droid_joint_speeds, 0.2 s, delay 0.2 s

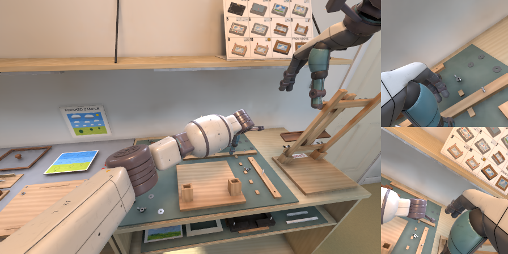R joints 109 61 -45 117 -105 104 -133, 640 -306 1310, 0 0 -100, 100 0 0, 119, tips 21 -14 152, 30 130 154, 6 130 155. L joints 98 -2 -76 60 34 -80 70, 891 -213 921, 0 0 -100, -99 -13 0, 44, tips 22 -25 153, 34 -90 154, 9 -90 155. Torso joints 459. Base. Head 0 30. Camera 217 0 1442, 87 0 -50, 0 -100 0

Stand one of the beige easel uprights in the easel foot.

[-0.01, 0.00, 0.00, 0.00, 0.00, -0.01, -0.01, 0.00, 0.000, 0.000, 0.000, 0.000, 0.000, 0.000, 0.000, 0.000, 0.000, 0.06, -0.03, -0.36, -0.17, 0.16, 0.28, 0.17, 0.63, 0.000, 0.000, 0.000, 0.000, 0.000, 0.000, 0.000, 0.000, 0.000, 0.001, 0.000, 0.000, 0.00, 0.00, 0.00]
